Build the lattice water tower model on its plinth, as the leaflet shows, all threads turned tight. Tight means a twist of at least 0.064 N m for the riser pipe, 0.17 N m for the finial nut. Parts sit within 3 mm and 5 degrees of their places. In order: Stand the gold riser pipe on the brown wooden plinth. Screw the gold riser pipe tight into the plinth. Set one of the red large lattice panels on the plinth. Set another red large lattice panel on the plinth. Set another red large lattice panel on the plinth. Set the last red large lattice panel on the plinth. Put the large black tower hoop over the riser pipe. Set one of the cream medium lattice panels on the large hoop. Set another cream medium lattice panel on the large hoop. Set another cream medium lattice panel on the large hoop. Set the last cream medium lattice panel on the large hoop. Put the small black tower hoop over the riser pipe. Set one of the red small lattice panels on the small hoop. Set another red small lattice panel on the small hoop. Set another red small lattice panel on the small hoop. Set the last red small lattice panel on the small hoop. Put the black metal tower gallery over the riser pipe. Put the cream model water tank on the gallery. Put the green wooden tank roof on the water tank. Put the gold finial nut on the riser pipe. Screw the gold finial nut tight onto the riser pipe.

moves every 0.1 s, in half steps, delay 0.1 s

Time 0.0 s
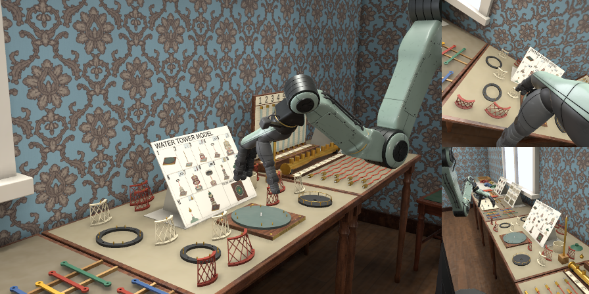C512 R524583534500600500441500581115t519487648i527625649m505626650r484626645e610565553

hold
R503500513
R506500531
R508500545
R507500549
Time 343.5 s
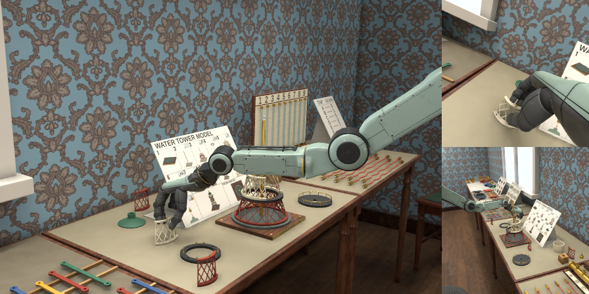C512 R462628579474596490424487564024t519535649i531577650m508578650r486549580e584564545

hold
Rt500504500i500498500m500496500
Rt500506500i500496500m500494500
hold
Rt500505500i500496500m500494500
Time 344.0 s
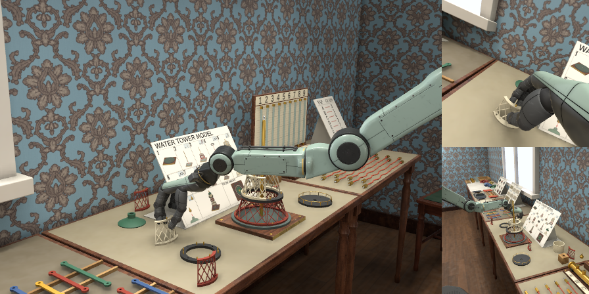C512 R463628579474596490424487564018t519538649i531576650m508574650r486549580e584564545

Rt500505500i500496500m500494500
Rt500505500i500496500m500494500
Rt500505500i500496501m500494500
Rt500505500i500496500m500495499
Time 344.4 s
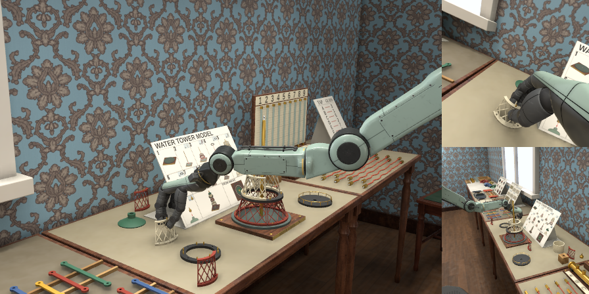C512 R463628579474596490424487564007t519543649i531571650m508568650r486549580e584564545

Rt500505500i500494500
Rt500503499i500497499
Rt501509496i499495498m500495498r500500498
Rt502516494i498493497m499492496r500500496
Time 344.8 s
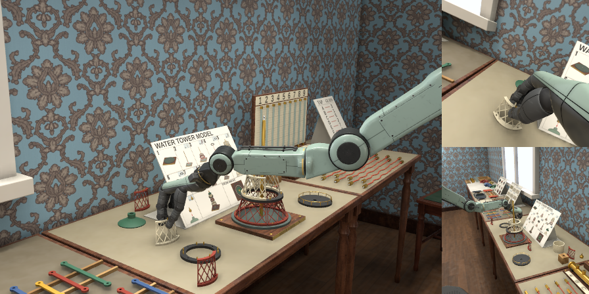C512 R463628579474596490424487564000t519546650i531567651m508564650r486549580e584564545

Rt502518493i498492497m499491495
Rr500500496
R500492500r500500497
R502474501m499492496r500500497
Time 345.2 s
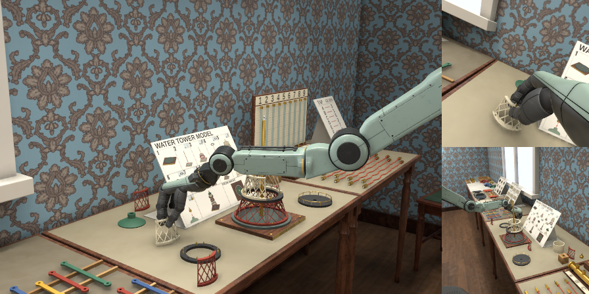C512 R463628579474596490424487564000t519549648i530566650m508562649r486549575e584564545

R503464503r500501497
R503462503
R502470501r500501497
R500486500
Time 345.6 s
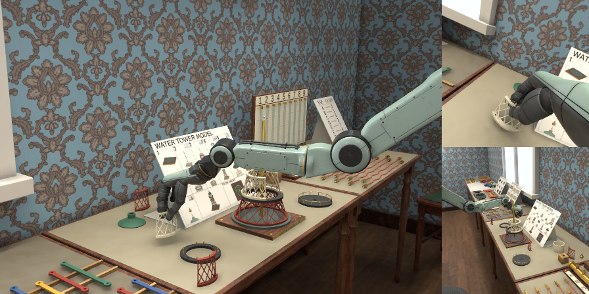C512 R463623579474596490424486564000t519549648i530566650m508562649r486549572e586566545

Rr500501497
hold
hold
hold
R519494502
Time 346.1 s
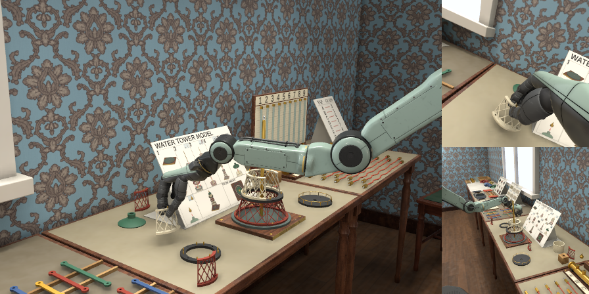C512 R463620579474596490424487564000t519549648i530566650m508562649r486551568e586566545

R537490504
R555486505
R563480507
R575480506
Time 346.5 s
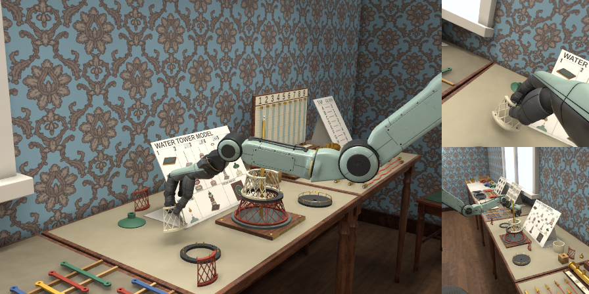C512 R470618580474596490424486564000t519549648i530566650m508562649r486551568e593573544

R582476504
R589474505501498498500
R597470506501496498500
R602468507500496500500
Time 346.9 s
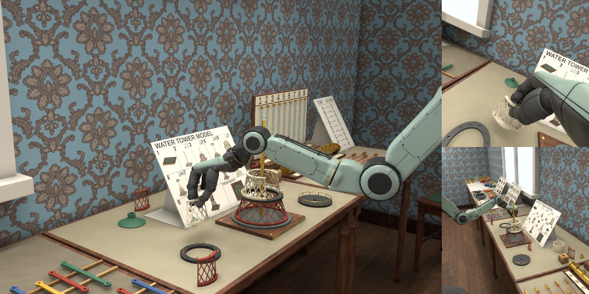C512 R485613581473596490424486564000t519549648i530566650m508562649r486551568e607584542

R603468509500494500500
R602468510503494500500
R601468515504494501500
R599468521506492502500
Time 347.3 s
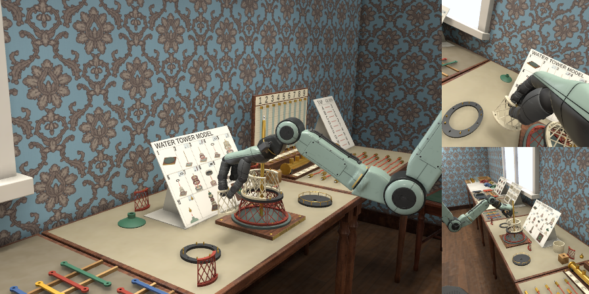C512 R511606583472596491422483561000t519549648i530566650m508562649r486551568e623593540

R598470528507492503500
R596474536506494505500
R592478548506494505500
R583484559506494502500
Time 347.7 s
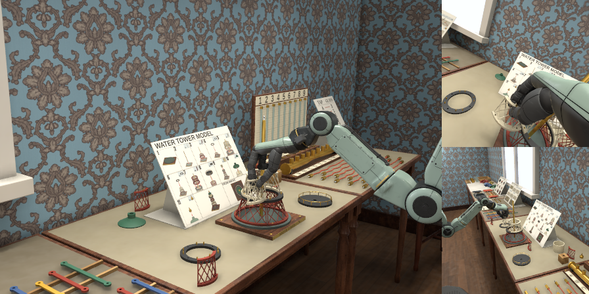C512 R532599589469595495420477556000t519549648i530566650m508562649r486551568e637597537

R569492568
R552498570
R535502562
R518506545
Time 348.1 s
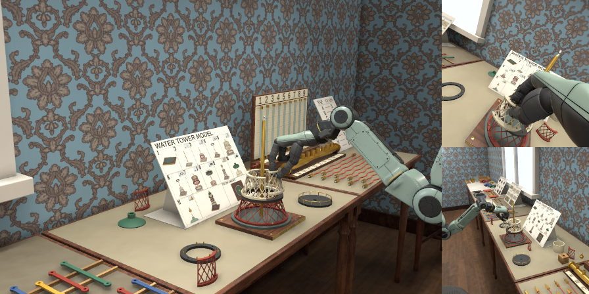C512 R548597603467594497419474553000t519549648i530566650m508562649r486551568e643598540

R500514526
R492516514
R493508505t501515495i499492497r500501499
hold
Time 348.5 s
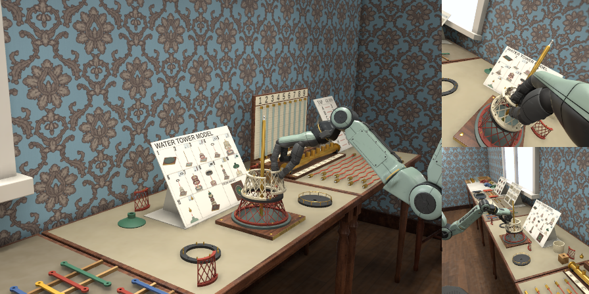C512 R549599610468595496419475553000t519550648i530566650m508562649r486551568e642597543

hold
R500500500
R497502500502502501500
R489504504502504501500
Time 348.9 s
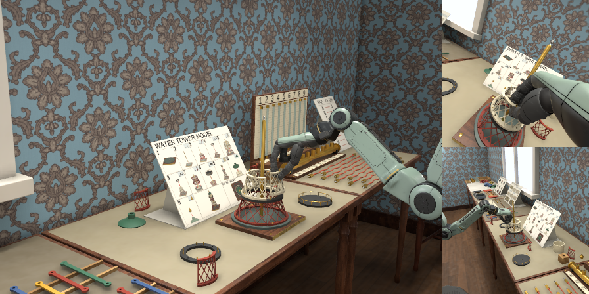C512 R549600610468595497419474553000t519549648i531566650m508563650r486552567e642597543

R486506504503504500500
hold
hold
hold
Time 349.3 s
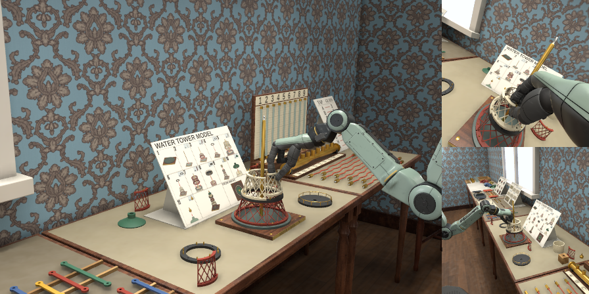C512 R547601611468595499420474554000t519549648i531566650m508563650r486552567e642597543

hold
R500500500499502502500
R499502502497504500500
R500508503
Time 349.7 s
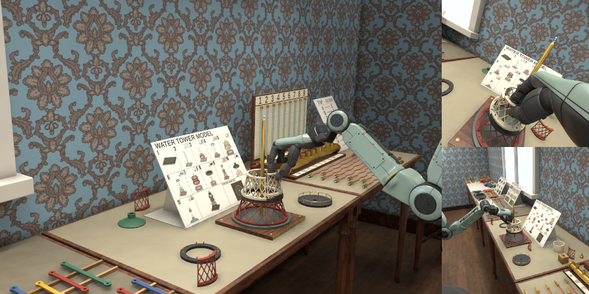C512 R547601611467594498421474556000t519549648i531566650m508563650r486552567e642597543

R500510500
R501512498
R501512498
hold
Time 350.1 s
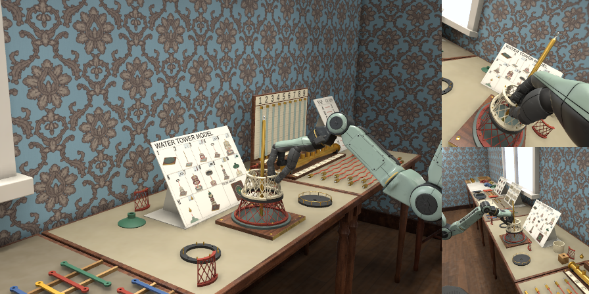C512 R547603611468595498421474556000t519549648i531566650m508563650r486552567e642597542

hold
R500502500t501511496i499494498m500494497
Rt500504499i500498499m500498499
Rt500499500i500501500m499500500
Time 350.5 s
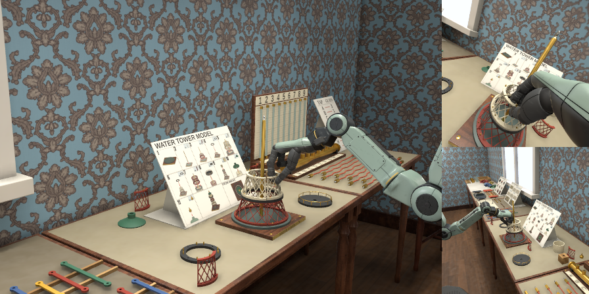C512 R547604611467595498421474556000t519549648i531566650m508563650r486552567e643598542

Rm499500500
Rt500499500m500500499
Rt500499500i500501500m500501500
Rt500497500i500503500m500503500
Rt500492500i500507500m500509500r500499504
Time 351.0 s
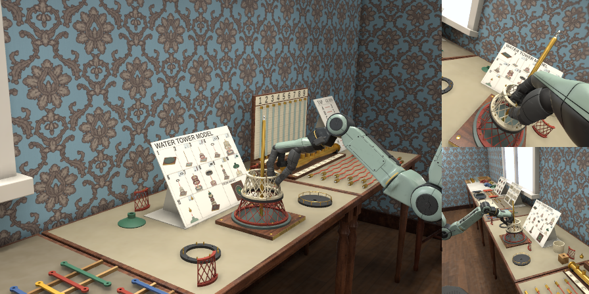C512 R547604611468595498421474556000t520548648i531568650m508565650r486552567e642598542

Rt500491500i499508499m501509499r500497507
Rt500494500i500504500m501505500r500497508
Ri500500501r500498507
Ri500498500r500500505
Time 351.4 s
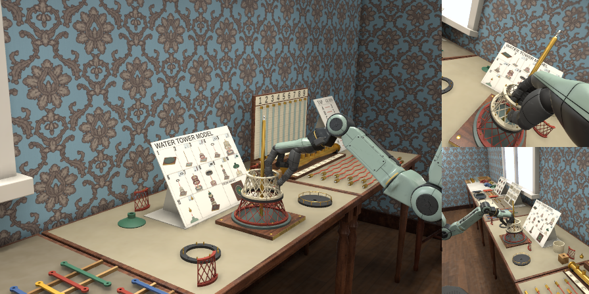C512 R547604611468595498421474556016t519539648i531576649m508574649r486549574e643598542

Ri500498500r500500504
hold
hold
R501488506500498500500
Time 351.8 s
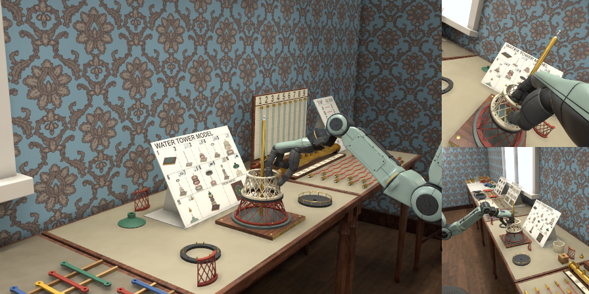C512 R547604611468595498421474556015t519539648i531574650m509573650r486548579e643598542

R504476511499494502500
R507466516496492502500
R510464516494492501500
R512468507496494502500
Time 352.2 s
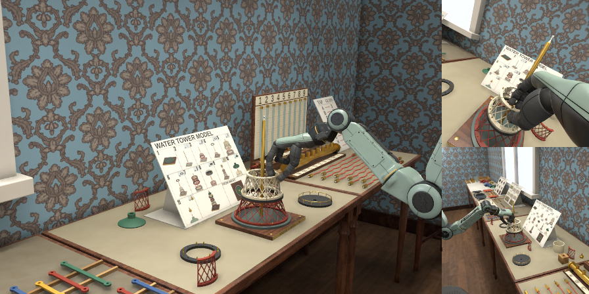C512 R548599613467594496420474554015t519539648i531573650m509573650r486548580e641596545

R512474494499496502500
R511478470
R504480450
R484494443
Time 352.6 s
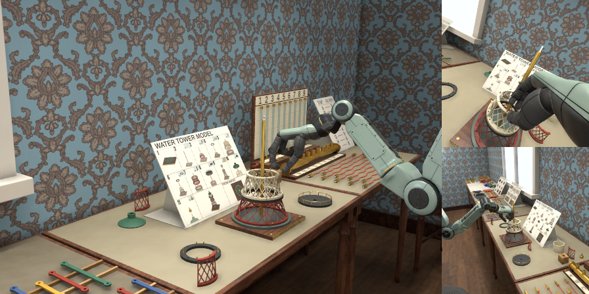C512 R550593611466594493418474551015t519539648i531573650m509573650r486548580e640596547

R466506450
R458514466
R461516484497500500500
R477510494
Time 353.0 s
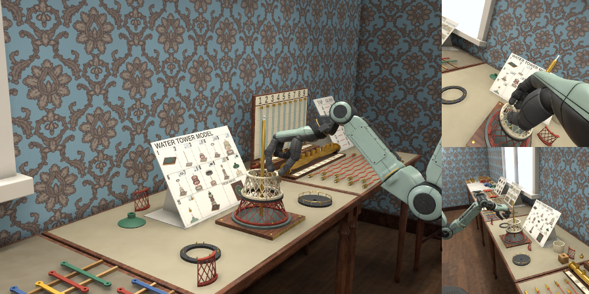C512 R544594601467594494418474551015t519539648i531573650m509573650r486548580e640597542

hold
hold
hold
hold
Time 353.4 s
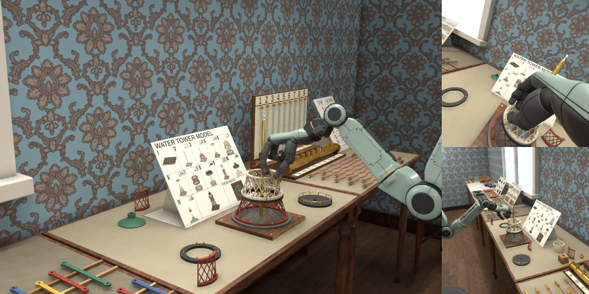C512 R541595600466594492418475552015t519539648i531573650m509573650r486548580e639597542

Rt500495502i500507502m499496497
Rt500479504i498524504m498484483
Rt500465502i493539501m499477460
Rt500460498i489540496m500485450
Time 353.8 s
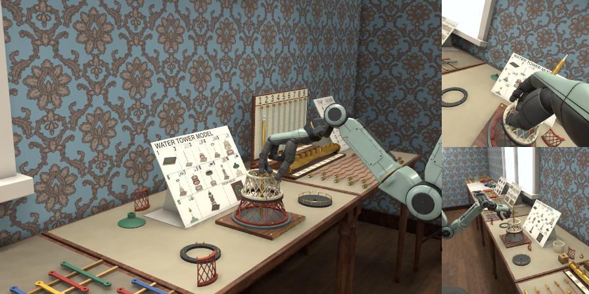C512 R541595600466594492418475552031t519526652i530590654m507561638r486548580e639597542

Rt500468495i491527494m501497461
Ri495513496m501502481
hold
Rm500500498
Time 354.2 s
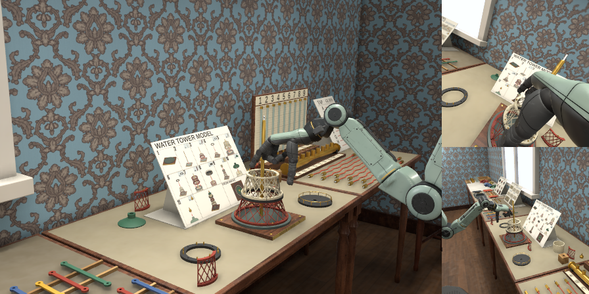C512 R541595600466594492418475552080t519489647i520624648m508552591r486548580e639597542

Rt500499500
hold
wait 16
R501506486t500508502i500491502
R504512467t500511502i500487502
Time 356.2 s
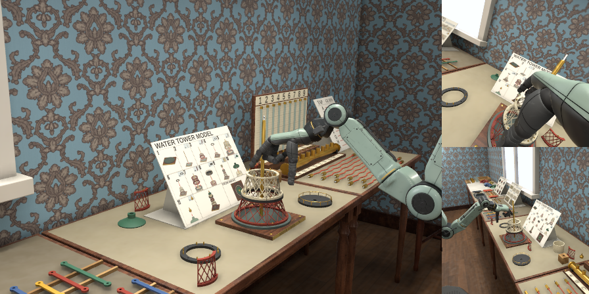C512 R541595600466594492418475552082t519487647i520625648m508552590r486548580e639597542

R504520450t500513501i500486501
R506526435500502497500t500511500i500489500
R509530422501508493500t500509500i500490500
R508532414500512490500t500509500i500490495
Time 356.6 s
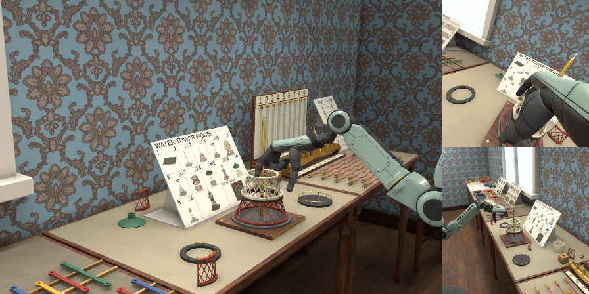C512 R543599589467594493418476552060t519501649i520609650m508552590r486548580e644599535

R507534408500516487500t500508497i500489489
R507534411498518486500t500510491i501490484
R506532413500520484500t501509486i502491486
R508532414500520484500t502509483i502491492
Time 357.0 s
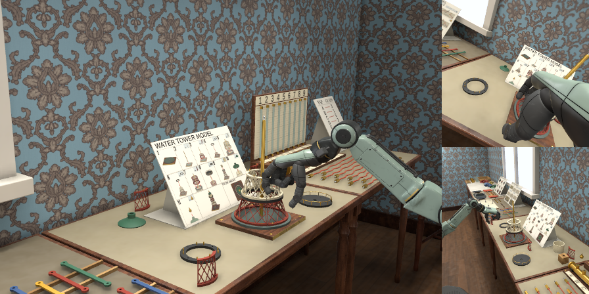C512 R545607570475597497424483562040t520513646i520593639m508552590r486548580e652601526

R509534412500518484500t502509488i501491497
R509534412498516483500t501509494i501494499
R507532418498514486500t501510498i501495499
R505530427498510490500t500501500i501496498m500500499r500500499
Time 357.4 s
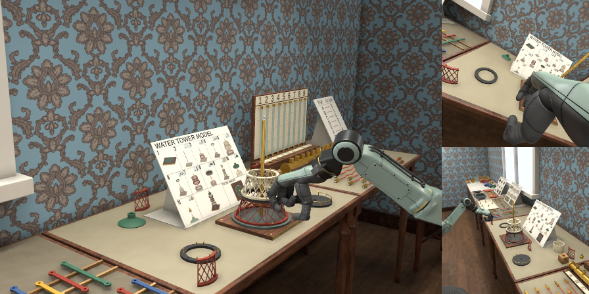C512 R547614550486599500432491573023t522525629i523583631m508552590r486548580e654601523

R505524443498506493500t500494500i500499500m501500500r500500501
R505518458t500496500i500500501r500500501
R503510477t500502500m500500501
R501502493
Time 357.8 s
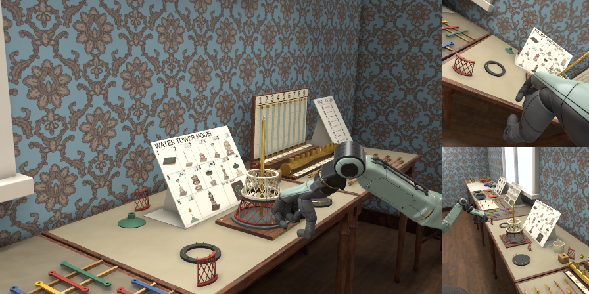C512 R549620537491600500436494577022t522525629i523580630m508552589r486548580e654601522

Rt500505500r500500499
Rt500504499i500496499m500500499
Rt500501500i499500500m500501500
R500500500t500500499i500499500 B504500500
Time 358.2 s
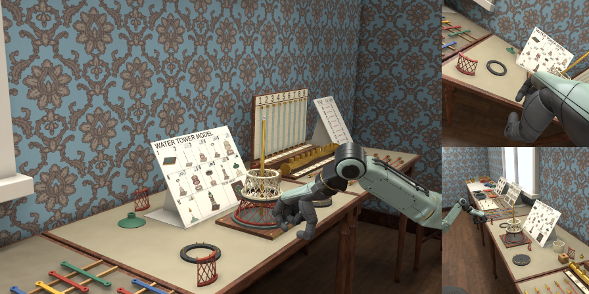C512 R549620536491600500436495577016t522530629i523579631m508552590r486548580e654601522

Rt500501500i500502500 B512500500
Rt500502500 B521500500
B530500501
Rm500499500 B538500501
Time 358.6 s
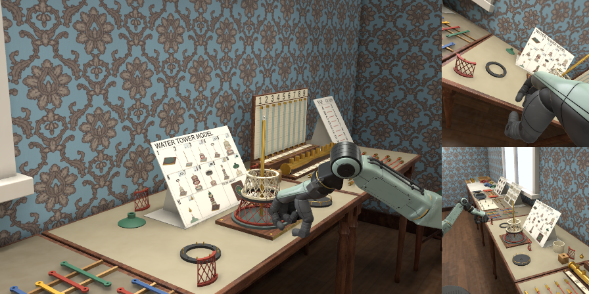C512 R545620539491600500436494577015t522532629i523580630m508553590r486548579e650601525

B544500501
B550500501
B555500501
B558500501
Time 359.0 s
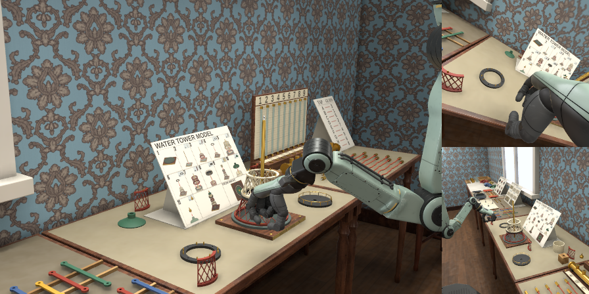C512 R530620550491600500436495576014t522533629i523580630m508552590r486548579e635601537

B559500501
B560500501
B559500501
B556500502
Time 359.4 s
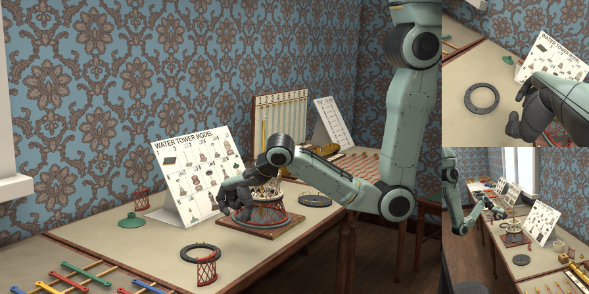C512 R508620566491600500436495576014t522533629i523580630m508552590r486548579e614601553

B551500502
B546500501
B540500500
B533500500
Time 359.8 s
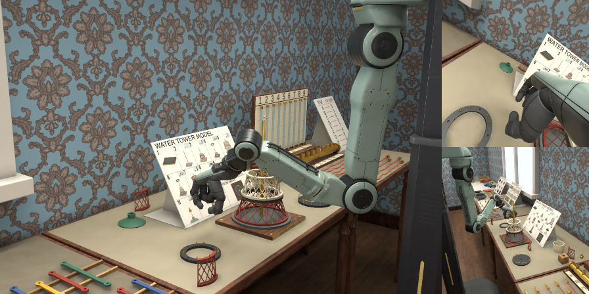C512 R490620580492600500435495576014t522533629i523580630m508552590r486548579e595601566

B525500501
B516500501
hold
hold
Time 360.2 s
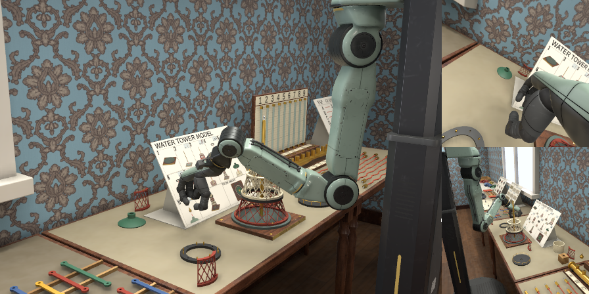C512 R480620587492600499435495576014t522533629i523580630m508552590r486548579e586601573

hold
hold
hold
hold
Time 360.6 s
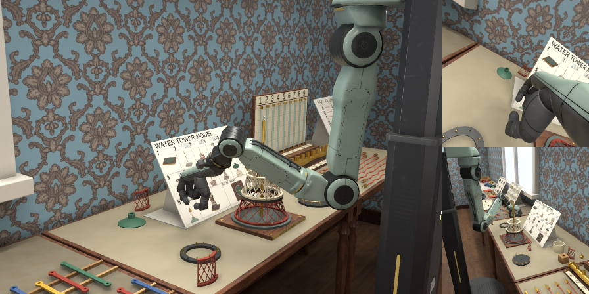C512 R481620586491600500435495576014t522533629i523580630m508552590r486548579e586601573

hold
R503512487
R503526471500502497500
R501542457501510493500
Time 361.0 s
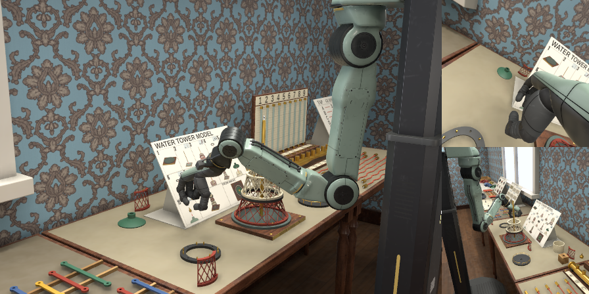C512 R481621585492600500435495576014t522533629i523580630m508552590r486548579e587601573

R501552447500516490500
R502554443500516490500
R501550447499512492500
R501540460
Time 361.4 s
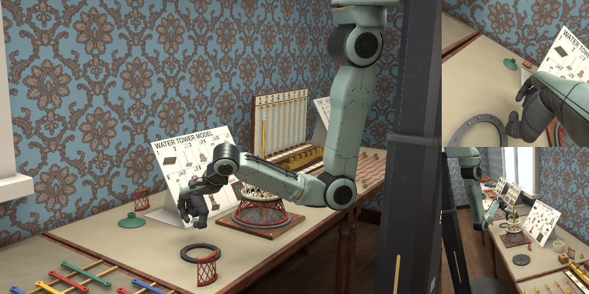C512 R481632574498600501443498582014t522533629i523580630m508552590r486548579e583600572

R504528473
R504514485
R501504496
hold
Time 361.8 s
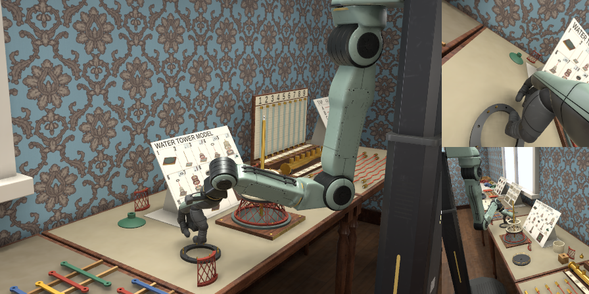C512 R482638568500600501445499583014t522533629i523580630m508552590r486548579e582600571

hold
R499514502
R500528503498500499500
R502532501
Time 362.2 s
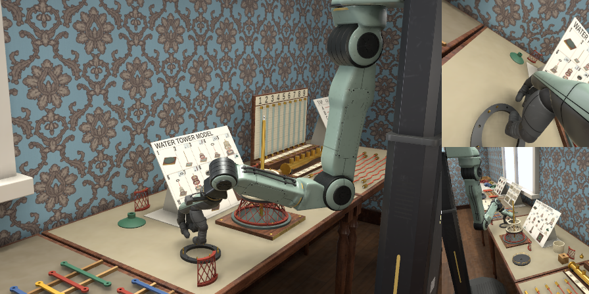C512 R482640568500600500445500583014t522533629i523580630m508552590r486548579e582600571

R500528500
R500516500
hold
hold
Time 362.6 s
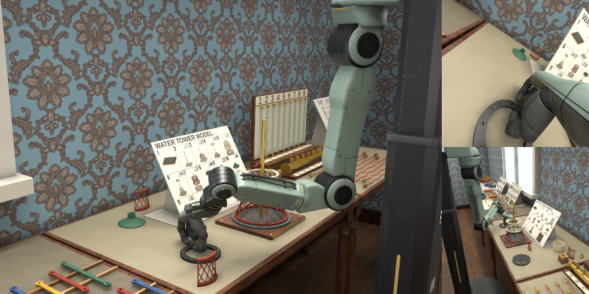C512 R482645568500600500445500583014t522533629i523580630m508552590r486548579e583600571

Rt500503500i500498501
Rt500505500i500496501
hold
Ri500496501
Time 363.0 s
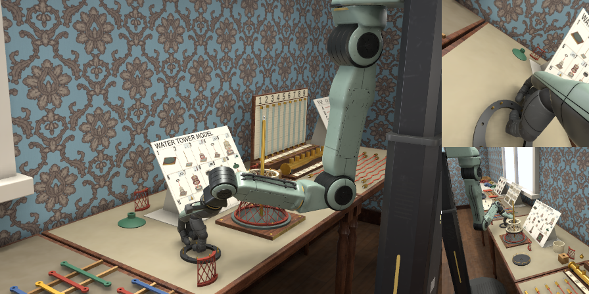C512 R482645568500600500445500583010t522536629i523577630m508552590r486548579e583600571

Ri500496501
Rt500501500i500496501
Rt500502500i500496501
Rt500503500i500495500
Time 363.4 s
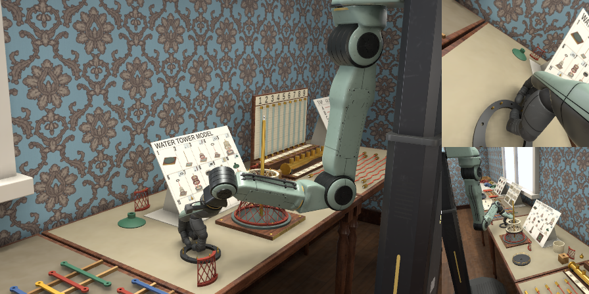C512 R482645568500600500445500583006t522538629i524573630m508552590r486548579e583600571

Ri501495500
Rt500499500i500499500
Rt501506497i501494497m500500498r500500498
Rt502515492i503487492m500499496r500500496
Rt503520489i504482489
R500502500t502519490i503483490m500500496r500500496
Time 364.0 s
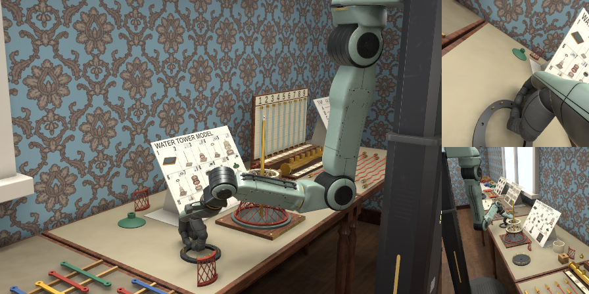C512 R482645568500600500445500583001t523540628i525570630m508552588r486548577e583600571

Rt502520490i503481490m500500496r500500497
Rm500500496r500500497
Rm500500496r500501497
Rt503520489m500500496r500501497
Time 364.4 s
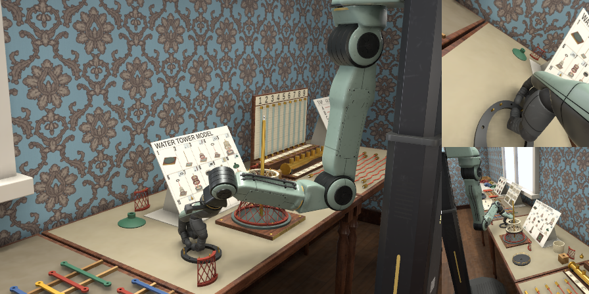C512 R482645568500600500445500583001t522540629i525569630m508551583r487548573e583600571

R503500500502500501500
R503492500507500503500m500501497r500501497
R501486498512498507500
R498482496512498510500
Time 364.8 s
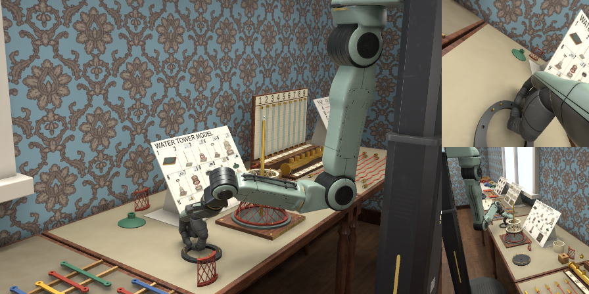C512 R482644568499600502445498583001t522540629i524569631m508552578r486550570e584601571

R499484494512496510500i504482488m500502498r500502499
R498484493514494508500
R496486492512492507500
R496486492511490509500
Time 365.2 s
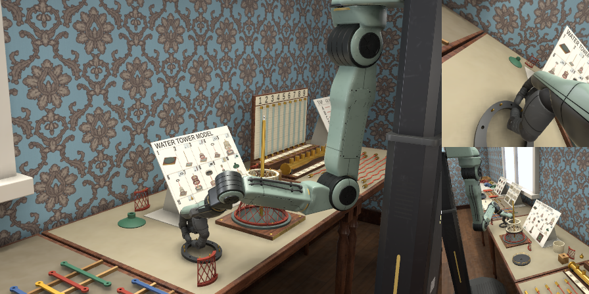C512 R481641567492599512443485581002t522540629i524569631m508554576r486552568e586601571

R496488492511490509500
R495486491511490509500
R493488492509490508500
R492488494508488509500
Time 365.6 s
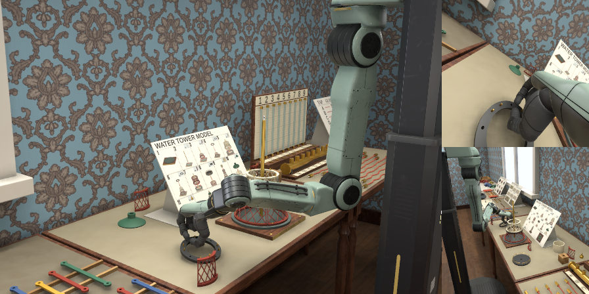C512 R480638566484597520438475575002t522540629i524569631m508554575r486552568e588601572

R492490494508488509500
R492490494508488509500
R488490496507488508500
R485490496507486508500
